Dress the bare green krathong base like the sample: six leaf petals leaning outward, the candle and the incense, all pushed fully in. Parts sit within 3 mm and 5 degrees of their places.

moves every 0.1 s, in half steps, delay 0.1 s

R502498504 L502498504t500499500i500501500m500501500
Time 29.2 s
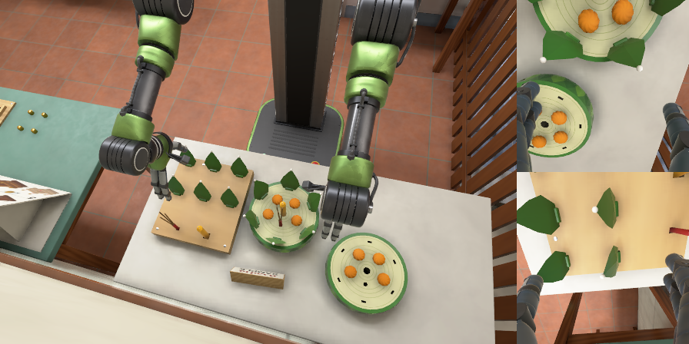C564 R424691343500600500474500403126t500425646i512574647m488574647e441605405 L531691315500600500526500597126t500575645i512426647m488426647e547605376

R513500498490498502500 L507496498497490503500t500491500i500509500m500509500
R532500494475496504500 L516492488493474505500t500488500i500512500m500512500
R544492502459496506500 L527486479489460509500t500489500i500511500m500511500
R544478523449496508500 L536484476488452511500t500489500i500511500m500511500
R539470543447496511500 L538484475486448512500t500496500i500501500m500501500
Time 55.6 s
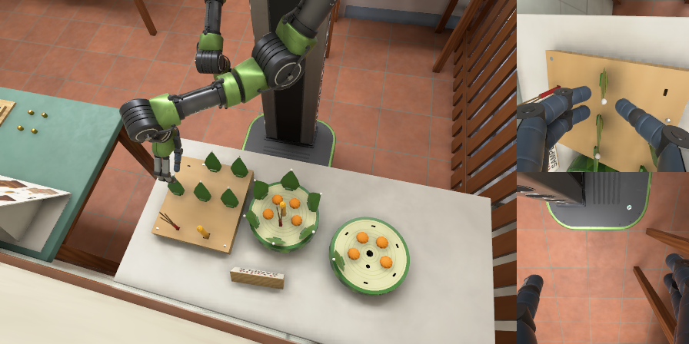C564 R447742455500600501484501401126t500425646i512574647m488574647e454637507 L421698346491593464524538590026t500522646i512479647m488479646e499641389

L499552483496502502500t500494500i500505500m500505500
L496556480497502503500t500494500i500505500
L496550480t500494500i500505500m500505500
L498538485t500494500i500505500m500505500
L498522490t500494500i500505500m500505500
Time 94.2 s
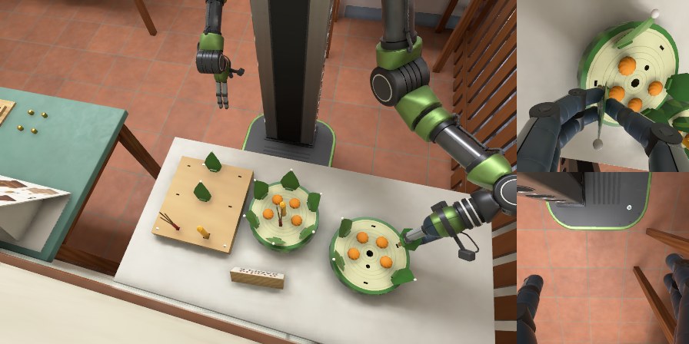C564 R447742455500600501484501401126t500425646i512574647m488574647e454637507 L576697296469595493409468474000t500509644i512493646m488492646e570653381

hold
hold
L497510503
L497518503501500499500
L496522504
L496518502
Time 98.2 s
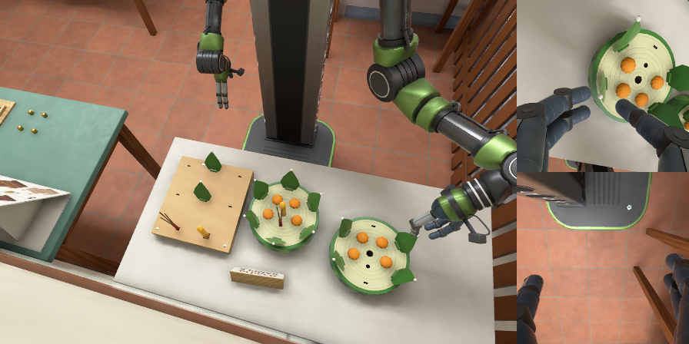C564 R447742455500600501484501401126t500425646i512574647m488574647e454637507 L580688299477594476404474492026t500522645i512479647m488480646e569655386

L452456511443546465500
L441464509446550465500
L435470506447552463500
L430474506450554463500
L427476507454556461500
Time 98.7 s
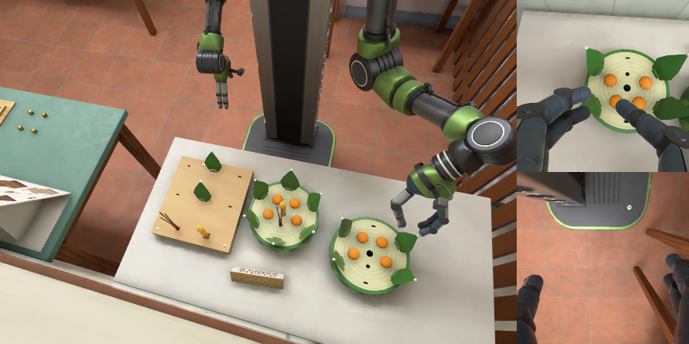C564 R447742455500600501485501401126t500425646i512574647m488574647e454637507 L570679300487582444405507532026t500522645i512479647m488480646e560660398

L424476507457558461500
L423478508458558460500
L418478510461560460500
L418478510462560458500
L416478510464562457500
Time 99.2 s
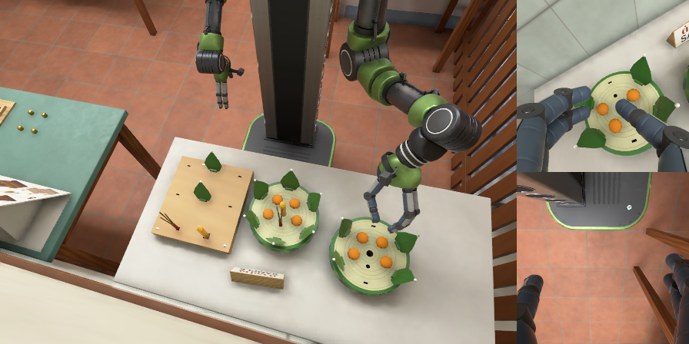C564 R447742455500600501485501401126t500425646i512574647m488574647e454637507 L553674301481566427434546559026t500522645i512479647m488480646e554661407

L416478510464562457500
L416480513465562458500
L414480514465562458500
L413480516467562456500
L413482516467562456500
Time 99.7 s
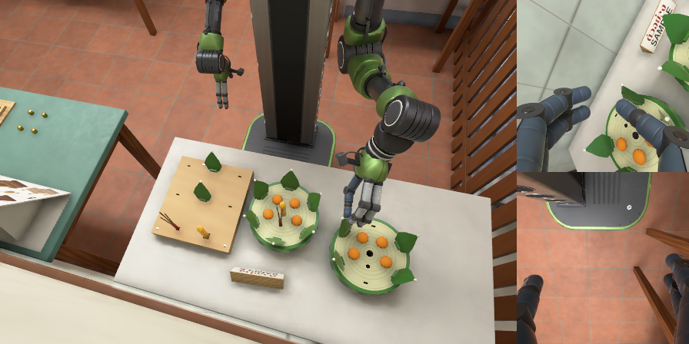C564 R447742455500600501485501401126t500425646i512574647m488574647e454637507 L536670303467555423478575563026t500522645i512479647m488480646e552662412

L413482516467560456500
L415484517467562456500
L415486520467562456500
L416490521467562456500
L415492523467562456500
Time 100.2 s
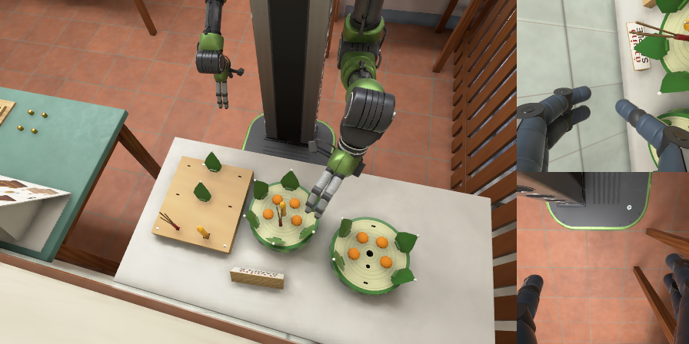C564 R447742455500600501485501401126t500425646i512574647m488574647e454637507 L515666307448550431535586536026t500522645i512479647m488480646e552662414

L416494524467562456500
L418496525468562455500
L418500528468562455500
L419506530468562458500
L420510532468562458500
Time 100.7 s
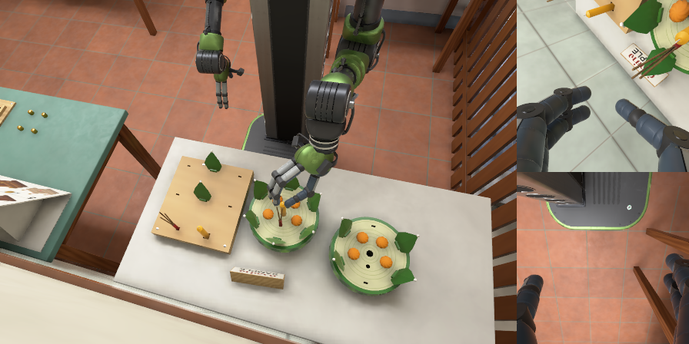C564 R447742455500600501484501401126t500425646i512574647m488574647e454637507 L497666312437555445569572491026t500522645i512479647m488480646e551662414

L421516534468560458500
L424520536467560456500
L425526538467562456500
L426530541467562456500
L427534542467562456500
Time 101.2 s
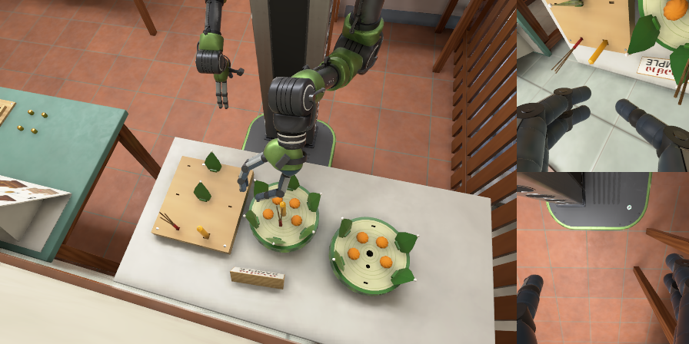C564 R447742455500600501485501401126t500425646i512574647m488574647e454637507 L480670320435565461573540444026t500522645i512479647m488480646e551662414

L429536543467560456500
L431540543467560456500
L433540545467560456500
L434542543467562456500
L434544543467562456500
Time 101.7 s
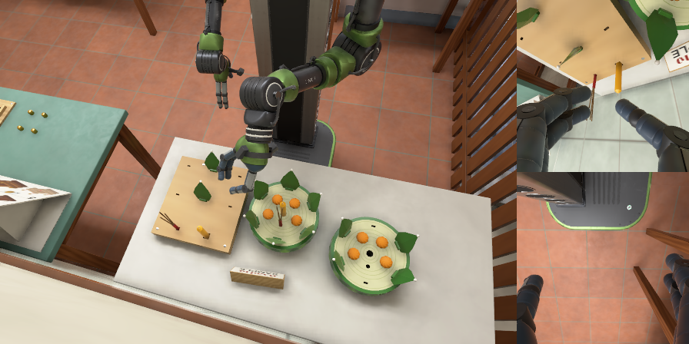C564 R447742455500600501485501401126t500425646i512574647m488574647e454637507 L466678328442576471549504413026t500522645i512479647m488480646e550662414

L436548542467562456500
L438550541467560456500
L441550538467560456500
L447550535468556458500
L454554521476544467500
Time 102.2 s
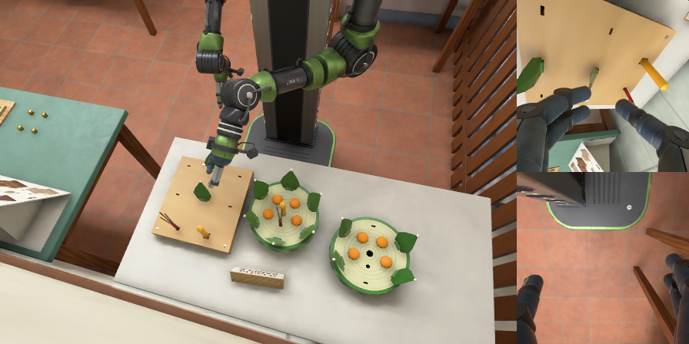C564 R447742455500600501485501401126t500425646i512574647m488574647e454637507 L451689338459587473497469405026t500522645i512479647m488480646e548662413

L462556506485528481500
L477542498494514492500
hold
hold
hold
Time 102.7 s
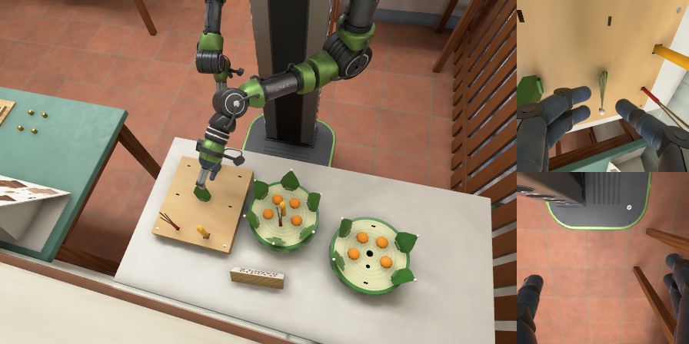C564 R447742455500600501485501401126t500425646i512574647m488574647e454637507 L445698339466590472476463410026t500522645i512479647m488480646e544661412

L501498501500500500500
hold
L497508497497500500500
L490524493
L484542488494500500500t500496501i500505500m500504501
L479552484
L481554483t500496500i500505500m500504500
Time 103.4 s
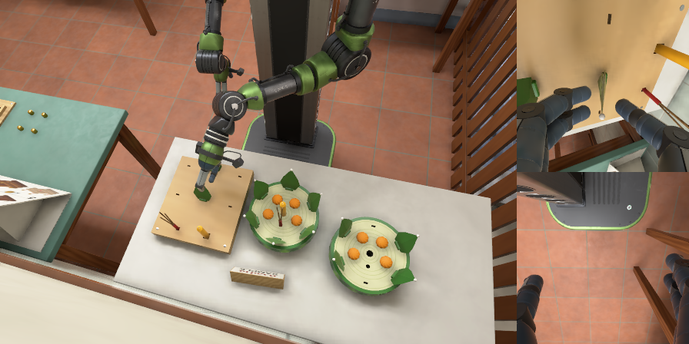C564 R447742455500600501484501401126t500425646i512574647m488574647e454637507 L444701339466589470476461411025t500522645i512480647m488480646e543661411

L484544485t500494500i500505500m500506500
L490530491t500494500i500505500m500506500
L496516496t500495500i500505500m500505500
Lt500494500i500505500m500506500
Lt500494500i500505500m500506500
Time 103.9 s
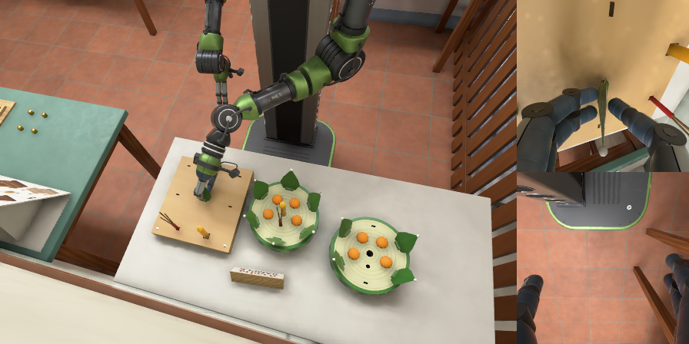C564 R447742455500600501485501401126t500425646i512574647m488574647e454637507 L440710336466589469476460411009t500514646i512487647m488488647e539661409

Lt500499500i500505500m500506500
Lt500498499i500501499m500502499
Lt500488494i500508496m500509496
Lt500477488i500515492m500515492
L500498500t500471482i500521489m500521488
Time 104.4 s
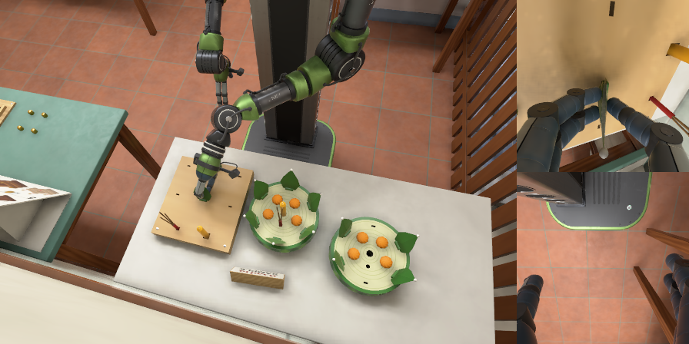C564 R447742455500600501484501401126t500425646i512574647m488574647e454637507 L440710336466589469476460411003t500511646i512491647m488492647e539661409

L501494501t500473484
L501488501m500521489
L501480501
L501472501
L501468501
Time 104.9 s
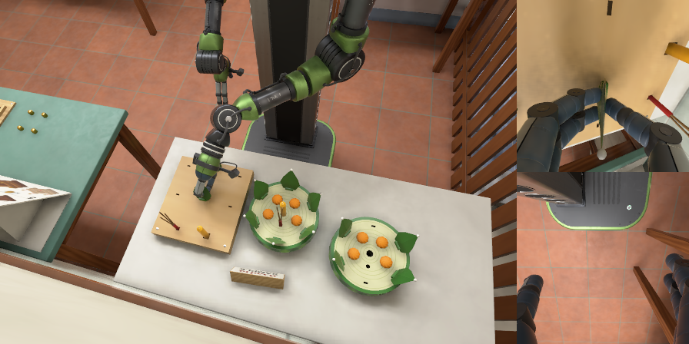C564 R447742455500600501485501401126t500425646i512574647m488574647e454637507 L440709336466589469476460411000t500509645i512492646m488492646e539661409

L501464499
L501462499
L501468499
hold
L501492501
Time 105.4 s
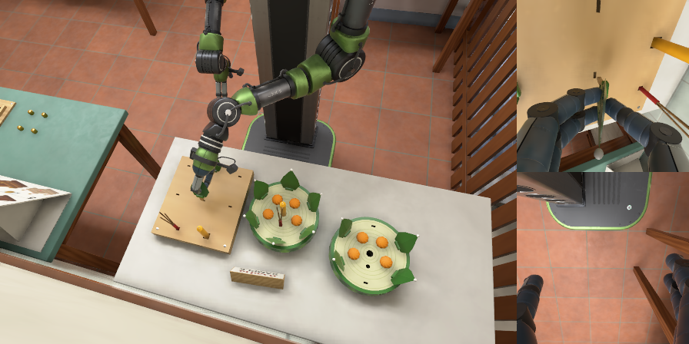C564 R447742455500600501484501401126t500425646i512574647m488574647e454637507 L440702336466589469476460411000t500509645i512492646m488492646e539661409

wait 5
L503500500
L504500498
hold
hold
hold
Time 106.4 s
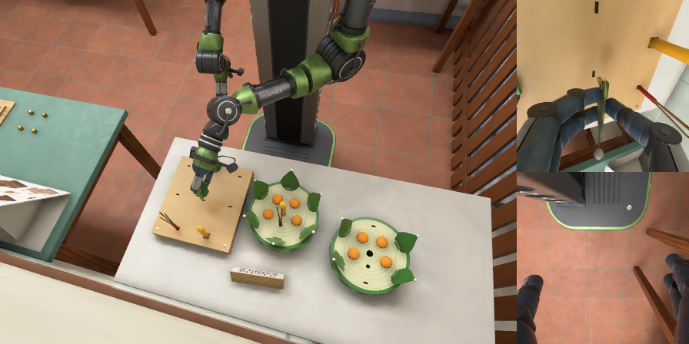C564 R447742455500600501485501401126t500425646i512574647m488574647e454637507 L440701335466589469476460411000t500509645i512492646m488492646e540661409

L508476497506492511500
L515454492512484522500
L527444482522470541500
L537450477530460554500
L545454471536452562500
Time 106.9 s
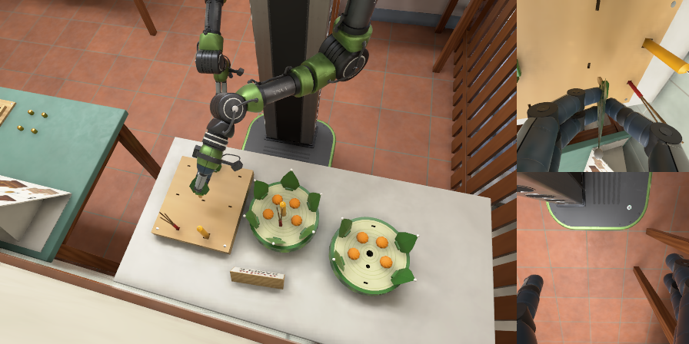C564 R447742455500600501485501401126t500425646i512574647m488574647e454637507 L443694334456585472492465407000t500509645i512492646m488492646e542661410

L548450468537448566500
L551448468537448566500
L554450468537448566500t500475485i500521489m500522488
L555450469537448566500
L558452469537448566500
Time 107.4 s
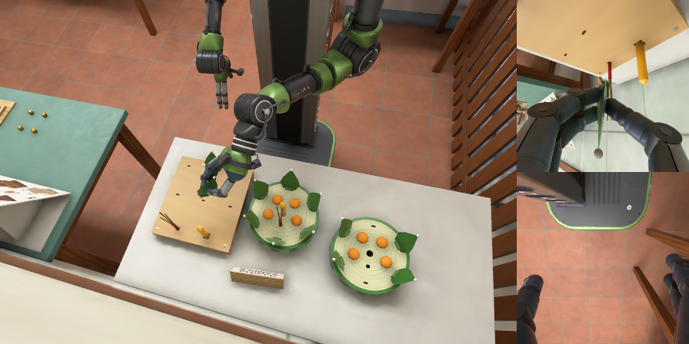C564 R447742455500600501484501401126t500425646i512574647m488574647e454637507 L452684328431566472534496406000t500509645i512492646m488492646e550662414

L559452467537448566500
L562454467537448566500
L564456468537448566500
L565456470537448566500
L566460471537448566500
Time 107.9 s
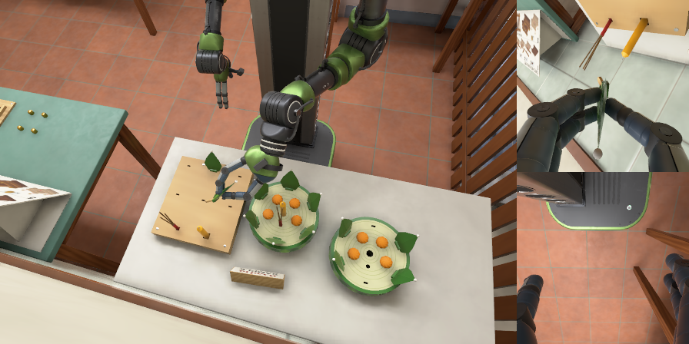C564 R447742455500600501484501401126t500425646i512574647m488574647e454637507 L466673320418535454557548434000t500509644i512492646m488492646e556662420

L569460471537448566500
L569466474537448566500
L569468474537448566500
L571474475537448566500
L571478475537446566500
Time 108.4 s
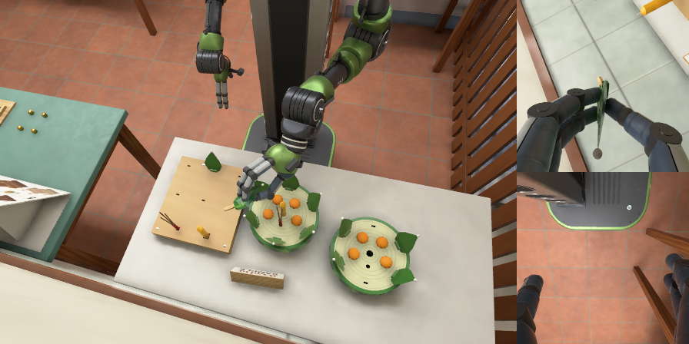C564 R447742455500600501484501401126t500425646i512574647m488574647e454637507 L481664313429512430541587474000t500509644i512492646m488492646e559661426

L572486476536446568500
L573494479536446568500
L574500481535448566500
L573504482535448566500
L573510482536446565500t500475487
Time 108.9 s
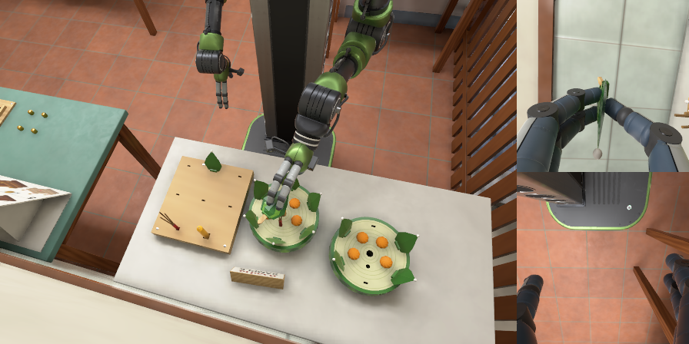C564 R447742455500600501484501401126t500425646i512574647m488574647e454637507 L497662308458505410496600508000t500509644i512492646m488492646e560660431

L574514483536446565500
L574518486537446566500
L572520489535446566500
L572520492535446566500
L570522494536446565500
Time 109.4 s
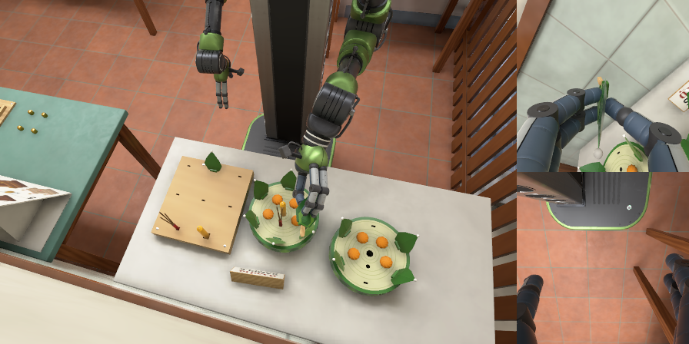C564 R447742455500600501485501401126t500425646i512574647m488574647e454637507 L513666305491519402444580520000t500509645i512492646m488492646e559660434

L571524496537446566500
L569526498537446566500
L568526499536446565500
L567526501536446565500
L565528502537444563500
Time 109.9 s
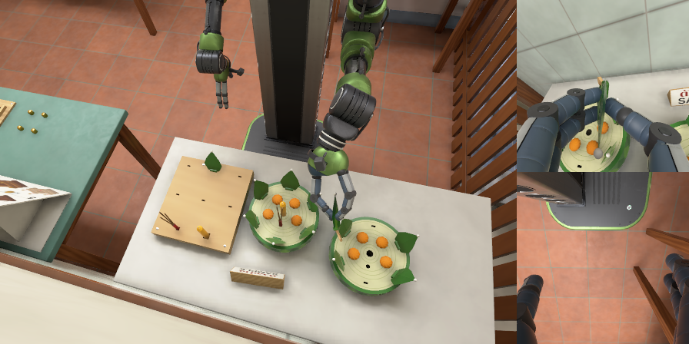C564 R447742455500600501485501401126t500425646i512574647m488574647e454637507 L529672304513546412408538506000t500509645i512492646m488492646e556660434

L564528504537444563500
L563528505537446563500
L561528507536446565500
L560530508537446566500
L559530510537446566500
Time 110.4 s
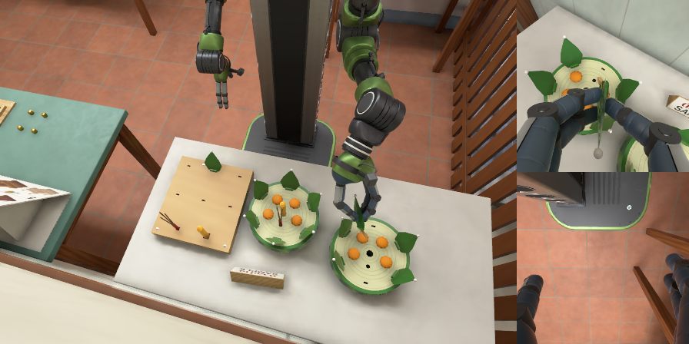C564 R447742455500600501485501401126t500425646i512574647m488574647e454637507 L543678306515575436404494471000t500509645i512492646m488492646e552661430

L557530511539446565500
L554532511537446563500
L552532512537446563500
L549534512537446563500
L545532513537446563500
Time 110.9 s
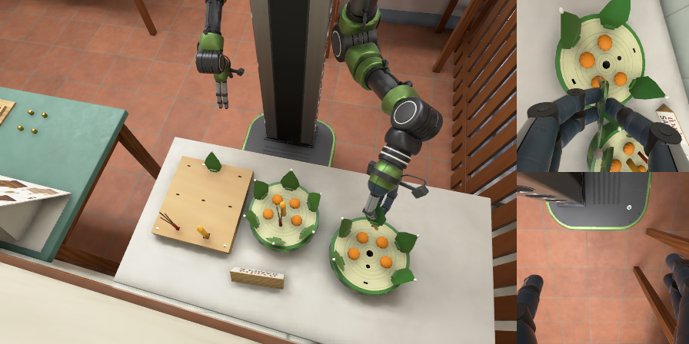C564 R447742455500600501484501401126t500425646i512574647m488574647e454637507 L554686309493592462435467432000t500509645i512492646m488492646e550661424

L540536512536450559500
L529546510526462545500
L519556506517476529500
L507546504
hold
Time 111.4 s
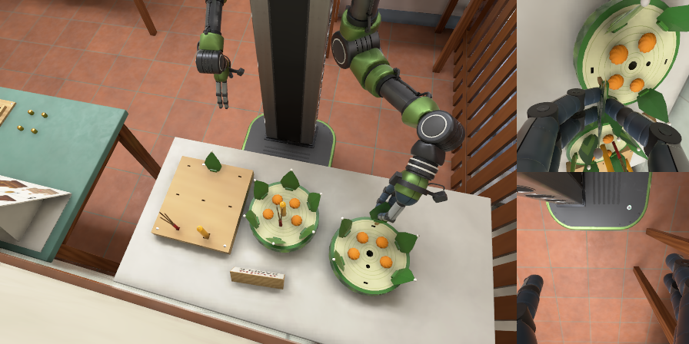C564 R447742455500600501484501401126t500425646i512574647m488574647e454637507 L560695311468592476471467410000t500509645i512492646m488492646e550662419

hold
hold
hold
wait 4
L499508501501500501500t500476486m500523487
L499518501503500500500
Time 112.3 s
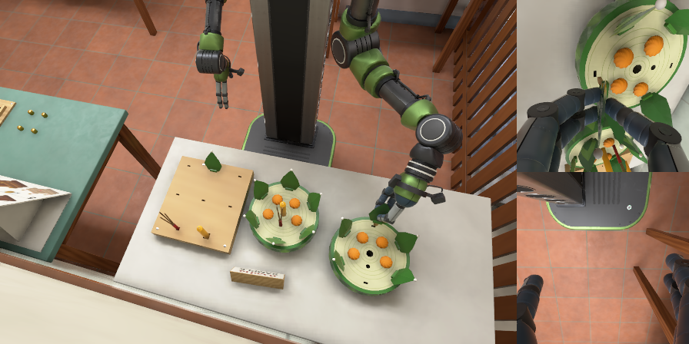C564 R447742455500600501485501401126t500425646i512574647m488574647e454637507 L560697312468592476471467410000t500509645i512492646m488492646e550662420

L499522501
L499520501
L499516501
L499516501
L500512500
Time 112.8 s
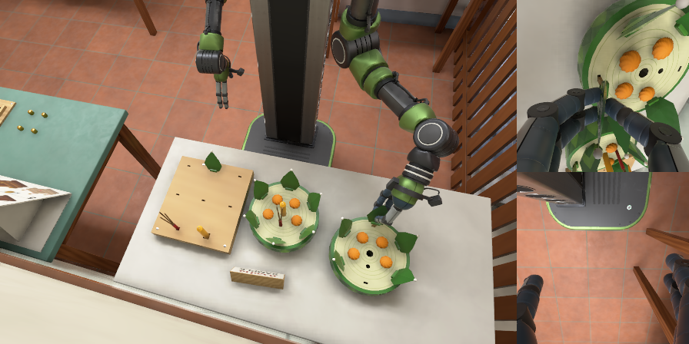C564 R447742455500600501484501401126t500425646i512574647m488574647e454637507 L560701312468592477471468410000t500509645i512492646m488492646e550662420

hold
hold
hold
L499508501
L499516501
L499524501
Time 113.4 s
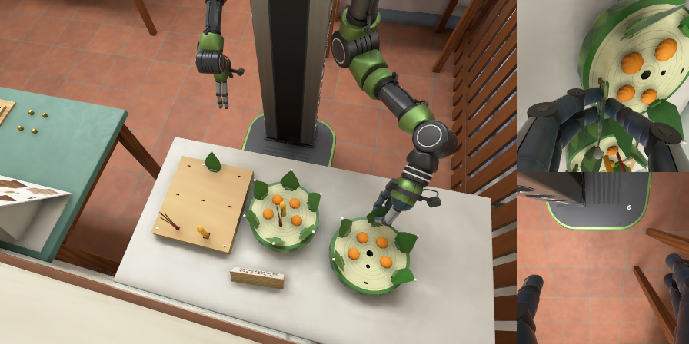C564 R447742455500600501484501401126t500425646i512574647m488574647e454637507 L560703312468592477471468410000t500509645i512492646m488492646e550662420

L500524500
L500520500
L500514500t500482491i500517492m500518491
L500504500t500494498i500506498m500506498
Lt500501500i500499500m500499500
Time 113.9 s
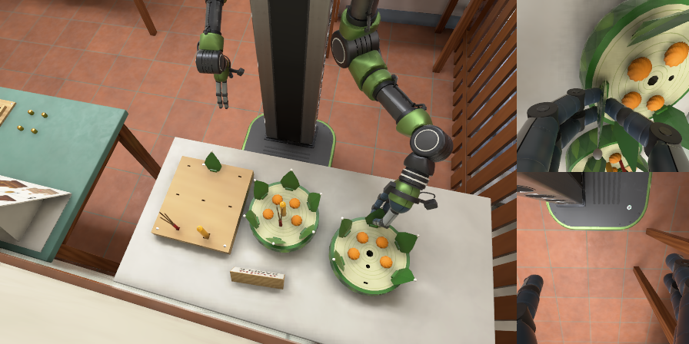C564 R447742455500600501485501401126t500425646i512574647m488574647e454637507 L560707312468592477471468410000t500509645i512492646m488492646e550662420

Lt500502500i500498500m500498500
Lt500503500i500497500m500497500
Lt500503500i500496500m500496500
Lt500511500i500489500m500488500
L499498501t500509500i500491500m500490500
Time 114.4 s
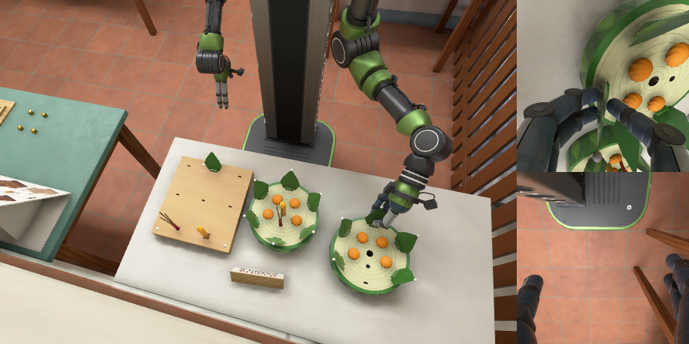C564 R447742455500600501484501401126t500425646i512574647m488574647e454637507 L560708312468592477471468410006t500513645i512489646m488490647e550662420

hold
hold
L512466508
L522434517500502500500
L527396533496512496500
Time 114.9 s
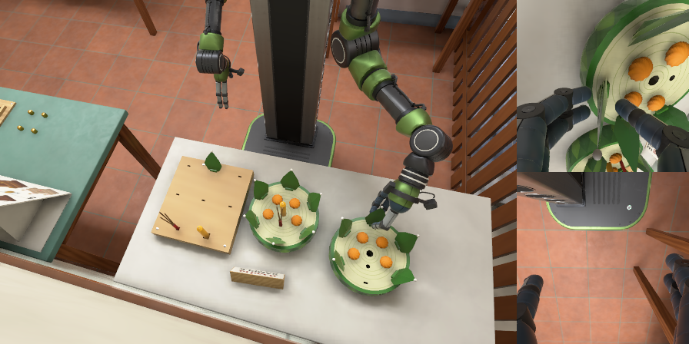C564 R447742455500600501484501401126t500425646i512574647m488574647e454637507 L560706312468592477471468410026t500522645i512480646m488479647e550662420

L519384547491526492500
L494390557484544485500
L466410558479558478500
L439438556478566477500
L423458549476570476500
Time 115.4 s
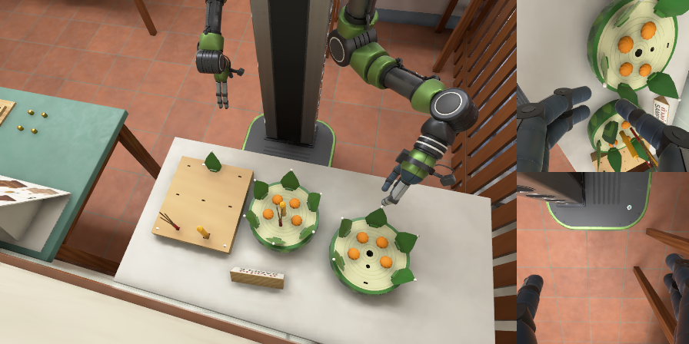C564 R447742455500600501484501401126t500425646i512574647m488574647e454637507 L563686320470592476455464418026t500522645i512479646m488479647e548661422

L413476546476570479500
L407486543476570479500
L403496542476570481500
L400500542476572481500
L399504541476572481500
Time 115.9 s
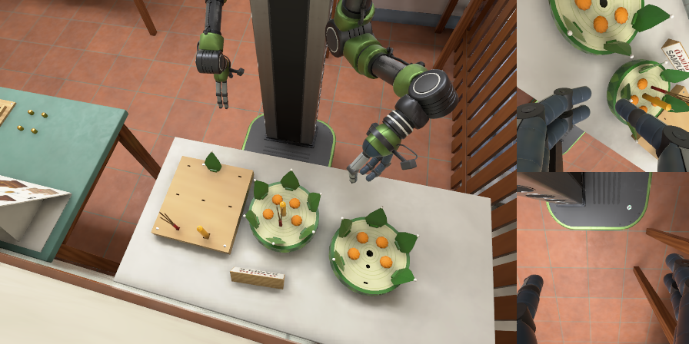C564 R447742455500600501485501401126t500425646i512574647m488574647e454637507 L544679331474593473414465463026t500522645i512479646m488479647e547661430

L397506539476572481500
L397510539475572483500
L397512539475572486500
L397514539475572486500
L397516539475572486500
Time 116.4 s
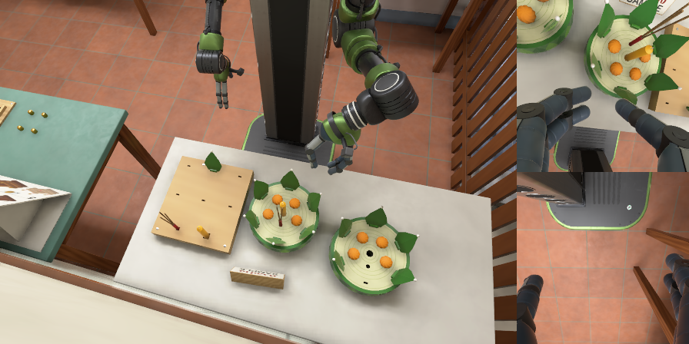C564 R447742455500600501485501401126t500425646i512574647m488574647e454637507 L525680339473592470404476512026t500522645i512479646m488479647e551660435

L399516541474572487500
L400518539474572487500
L400518539474572490500
L401520538474572490500
L403520539473572491500
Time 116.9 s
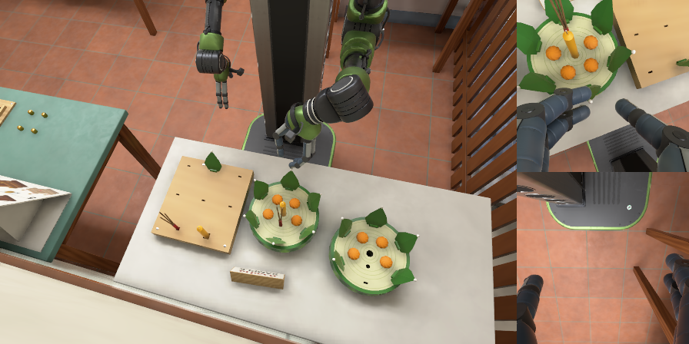C564 R447742455500600501485501401126t500425646i512574647m488574647e454637507 L501683348466589469426495567026t500522645i512479646m488479647e557660432

L406522539473572491500
L406520536473572494500
L408522536473570494500
L407524535473570497500
L407528535473570497500
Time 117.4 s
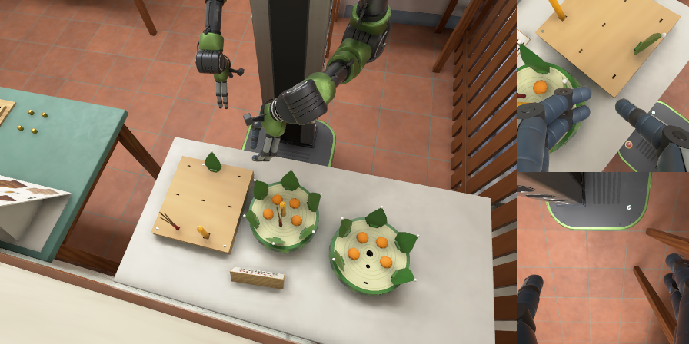C564 R447742455500600501485501401126t500425646i512574647m488574647e454637507 L480688356456585471470516594026t500522645i512479646m488479647e557661423

L408532530473572497500
L409536526474568498500
L421544515482552500500
L437546505489532501500
L463536499494514500500
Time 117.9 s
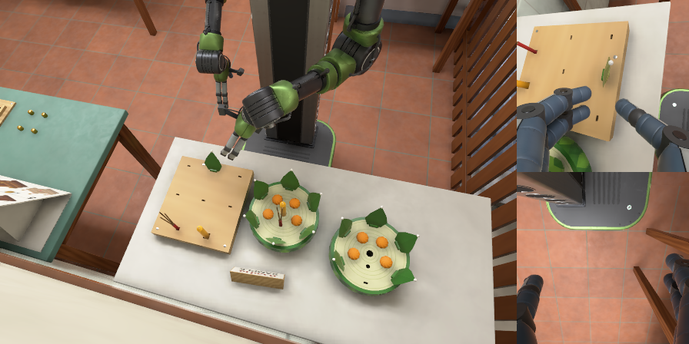C564 R447742455500600501485501401126t500425646i512574647m488574647e454637507 L460695362445581480518535592026t500522645i512479646m488479647e550662414

hold
L497504500
hold
hold
L489512498499500501500
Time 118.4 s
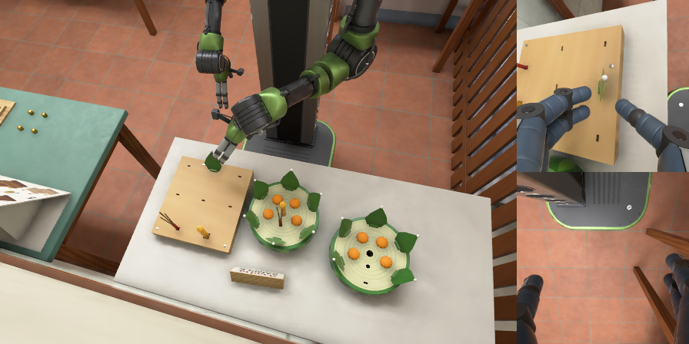C564 R447742455500600501485501401126t500425646i512574647m488574647e454637507 L455700362444580481524538590026t500522645i512479646m488479647e547662412

L476528494496500502500t500496500i500504500m500505500
L466542490
L464548489496500502500t500495500i500505500m500505500
L468544487t500495500i500505500m500506500
L475536491t500495500i500505500m500505500
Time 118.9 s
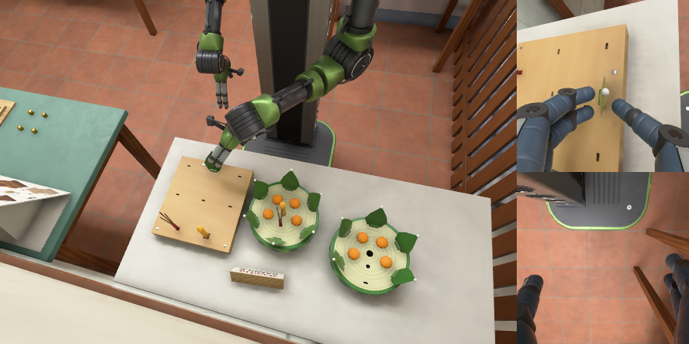C564 R447742455500600501484501401126t500425646i512574647m488574647e454637507 L449707360443579479523540589017t500518645i512484646m488484647e545661410

L486520495t500495500i500505500m500506500
Lt500495500i500505500m500506500
L500502500t500495500i500505500m500506500
Lt500498500i500505500m500503500
Li500501500m500502499
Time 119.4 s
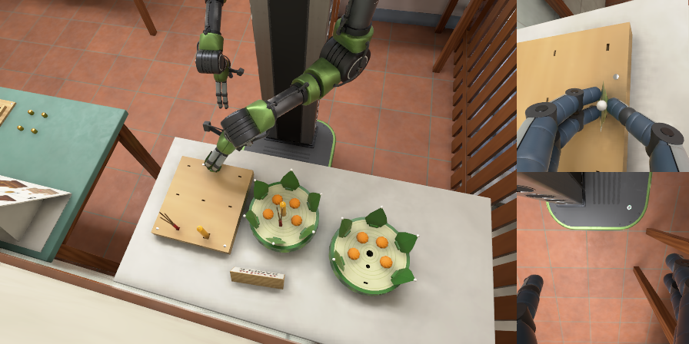C564 R447742455500600501485501401126t500425646i512574647m488574647e454637507 L447710359443579479523540589005t500512646i512490647m488491648e542661408

Lt500489495i500507497m500510496
Lt500479488i500515492m500518491
Lt500473484i500521489m500523488
L500496500
L500490500m500523488
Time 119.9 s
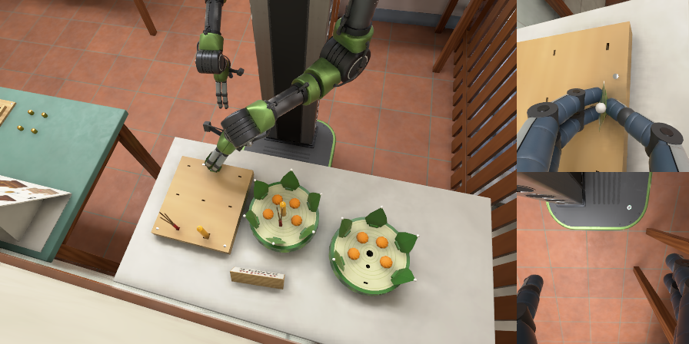C564 R447742455500600501484501401126t500425646i512574647m488574647e454637507 L447711359443579479523540589001t500509644i512492646m488491647e543661408

L500484500
L501480501
L501472501
L501466501
L501462501
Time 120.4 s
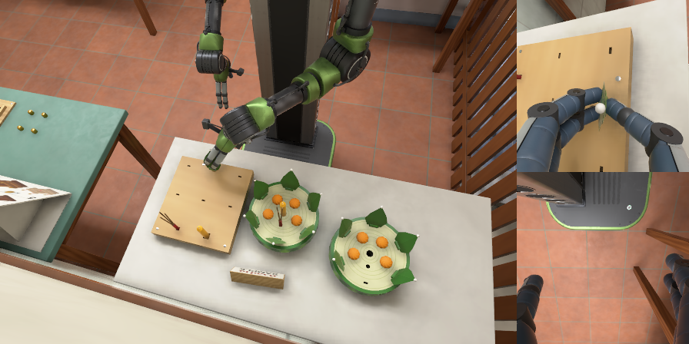C564 R447742455500600501485501401126t500425646i512574647m488574647e454637507 L447707359443579479523540589001t500509644i512492646m488491647e542661408

L501464501
L501474501
L500486500
hold
Lt500476486m500524487
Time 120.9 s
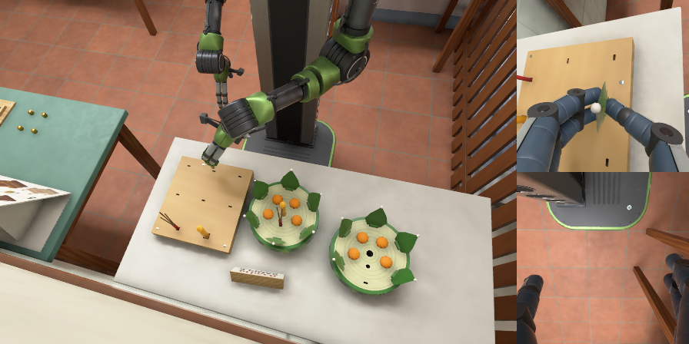C564 R447742455500600501485501401126t500425646i512574647m488574647e454637507 L447701359443579479523540589001t500509644i512492646m488491647e542661408

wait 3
L503500500
hold
hold
L509474487498490496500
L517448472498478490500
L530430446498458485500
L540430426497442479500
